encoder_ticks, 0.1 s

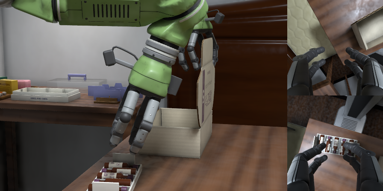R joints -16 -7 65 31 122 144 31, 420 -101 86, -36 -12 -92, -32 95 0, 44, tips 18 -30 147, 18 29 147, -18 29 147, -18 -29 147. L joints 34 -11 73 44 51 -128 74, 468 432 169, 10 -5 -99, -49 -87 0, 52, tips 18 34 147, 18 -34 147, -18 -34 146, -18 34 147. Torso joints 782. Base. Camera 661 -846 286, -26 95 -16, 96 27 0
1862,1970,2788,2395,3438,3686,2395,44,18,-30,147,18,29,147,-18,29,147,-18,-29,147,2438,1924,2874,2545,2633,591,2886,52,18,34,147,18,-34,147,-18,-34,146,-18,34,147,782,0,0,2048

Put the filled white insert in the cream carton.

1830,1891,2843,2442,3436,3631,2297,75,18,-47,147,18,47,147,-18,47,147,-18,-47,147,2438,1924,2874,2545,2633,591,2886,52,18,34,147,18,-34,147,-18,-34,146,-18,34,147,782,0,0,2048
